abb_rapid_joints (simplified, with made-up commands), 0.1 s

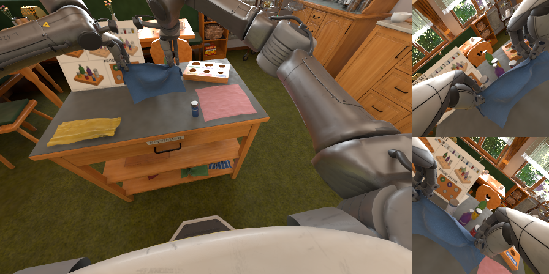R joints 92 29 -54 65 -121 85 -133, 747 33 988, 0 0 -100, 100 8 0, 0, tips 18 49 131, 25 62 134, 9 55 137, -11 53 131. L joints 81 62 -62 106 67 -78 60, 723 214 989, 0 0 -100, -100 6 0, 0, tips 21 -62 130, 25 -76 135, 6 -71 133, -11 -73 131. Torso joints 563. Base. Camera 131 -11 1254, 61 -10 -79, -17 -99 0
T_ROB_R: MoveAbsJ [91.9,28.6,-54.3,65.1,-121.5,84.6,-132.8], v10, fine, tool0;
T_ROB_R: g_MoveTo 0.0;
T_ROB_R: Set_thumb [18.4,48.5,131.5];
T_ROB_R: Set_index [24.6,62.3,134.0];
T_ROB_R: Set_middle [8.6,55.1,136.7];
T_ROB_R: Set_ring [-11.4,53.1,131.1];
T_ROB_L: MoveAbsJ [81.4,61.9,-62.2,106.1,66.6,-77.9,59.9], v10, fine, tool0;
T_ROB_L: g_MoveTo 0.0;
T_ROB_L: Set_thumb [20.8,-62.5,130.5];
T_ROB_L: Set_index [25.1,-76.0,135.2];
T_ROB_L: Set_middle [6.0,-71.3,133.1];
T_ROB_L: Set_ring [-11.2,-72.6,131.3];
Set_torso [562.5];
Set_base [0.0,0.0,0.0];

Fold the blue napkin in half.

T_ROB_R: MoveAbsJ [91.3,29.1,-54.6,67.3,-121.7,84.9,-131.5], v100, fine, tool0;
T_ROB_R: Set_thumb [20.4,70.5,120.5];
T_ROB_R: Set_index [22.8,50.3,128.9];
T_ROB_R: Set_middle [5.6,41.8,129.8];
T_ROB_R: Set_ring [-11.4,53.8,131.1];
T_ROB_L: MoveAbsJ [80.6,62.6,-62.1,107.9,66.0,-77.8,61.0], v80, fine, tool0;
T_ROB_L: Set_thumb [21.6,-80.3,120.2];
T_ROB_L: Set_index [23.0,-57.7,130.1];
T_ROB_L: Set_middle [6.1,-71.1,133.3];
T_ROB_L: Set_ring [-11.2,-73.3,131.4];
Set_base [0.0,0.1,0.0];
